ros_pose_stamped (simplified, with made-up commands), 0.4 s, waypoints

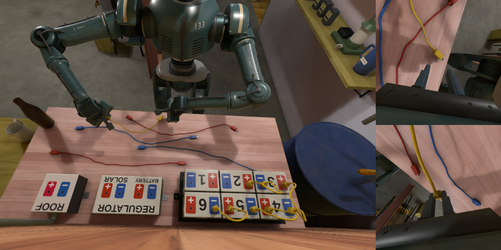R 321 -363 96, -38 -10 -92, 81 -52 -28, 17. L 275 -65 73, -31 -33 -89, -93 -8 35, 40. Base. Camera 767 6 836, -49 4 -87, -2 100 6
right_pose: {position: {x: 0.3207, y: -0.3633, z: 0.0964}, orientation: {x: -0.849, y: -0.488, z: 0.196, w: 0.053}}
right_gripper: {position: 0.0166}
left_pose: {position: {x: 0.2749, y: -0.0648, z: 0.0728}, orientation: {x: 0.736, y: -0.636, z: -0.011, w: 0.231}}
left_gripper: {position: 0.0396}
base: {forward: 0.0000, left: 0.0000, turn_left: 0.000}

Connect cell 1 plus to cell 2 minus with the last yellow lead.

right_pose: {position: {x: 0.3462, y: -0.3235, z: 0.1376}, orientation: {x: -0.772, y: -0.617, z: 0.054, w: 0.142}}
right_gripper: {position: 0.0000}
left_pose: {position: {x: 0.2750, y: -0.0645, z: 0.0730}, orientation: {x: 0.736, y: -0.636, z: -0.011, w: 0.231}}
